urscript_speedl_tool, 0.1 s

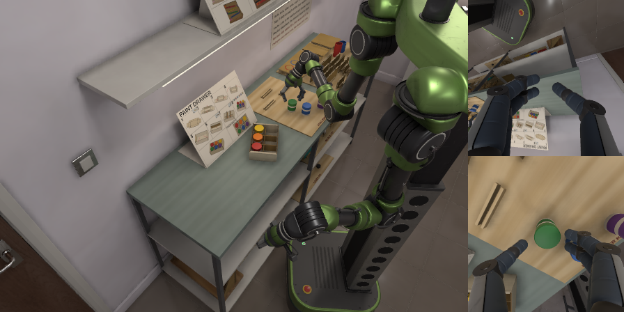R 292 1111 1439, 5 100 0, 99 -5 13, 58, tips 0 -38 146, 12 37 147, -12 37 147. L 102 986 534, -12 92 36, -90 5 -43, 20, tips 0 19 145, 12 -18 147, -12 -18 147. Base. Camera 2062, -1 74 68, 100 2 0

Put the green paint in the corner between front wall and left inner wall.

speedl(in_tool([0.001, 0.003, 0.011, 0.00, 0.00, 0.00]), a=5) # right
rq_move(139) # right
set_thumb([0.000, 0.020, 0.000]) # right
set_index([0.000, -0.026, 0.000]) # right
set_middle([0.000, -0.020, 0.000]) # right
speedl(in_tool([0.000, 0.000, 0.000, 0.00, 0.00, 0.00]), a=5) # left
rq_move(214) # left
set_thumb([0.000, 0.000, 0.000]) # left
set_index([0.000, 0.000, 0.000]) # left
set_middle([0.000, 0.000, 0.000]) # left
set_base([0.000, 0.000, 0.00])
